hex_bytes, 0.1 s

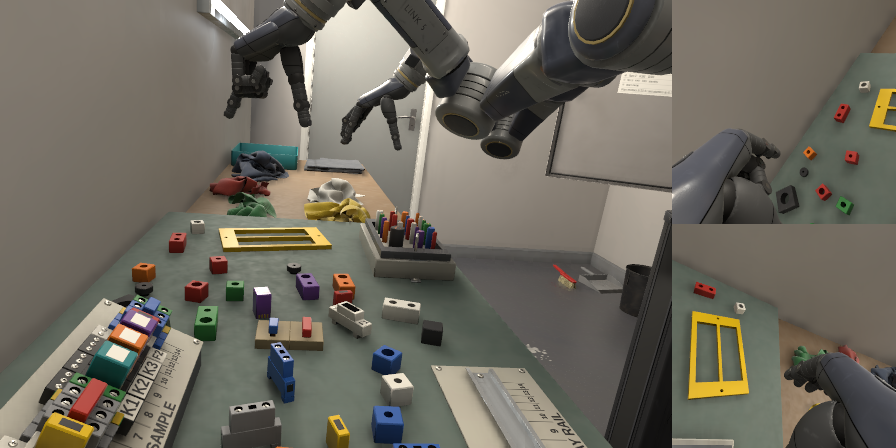R 84 105 1026, 0 100 0, -94 0 35, 96, tips 15 -12 123, 21 106 124, 4 106 125, -13 107 122, -28 104 102. L -94 43 675, 0 100 0, 94 0 -35, 72, tips 15 12 123, 16 -105 124, 6 -44 75, -10 -40 67, -22 -39 62. Base. Camera 1179, 2 28 96, 100 -8 0

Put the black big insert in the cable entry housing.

8008008008008008000008008008008008008008008008008008008008008008007D27A67B684E7E37F13FF800800800800800800800800800800800800800800800800800800
